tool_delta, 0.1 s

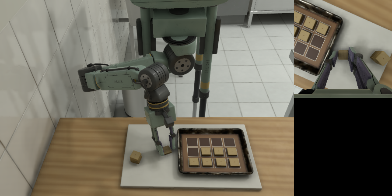R 21 736 556, 12 94 -31, -93 0 -36, 32. Camera 772, -4 68 73, 100 6 0

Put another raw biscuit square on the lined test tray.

R500500500500500500494
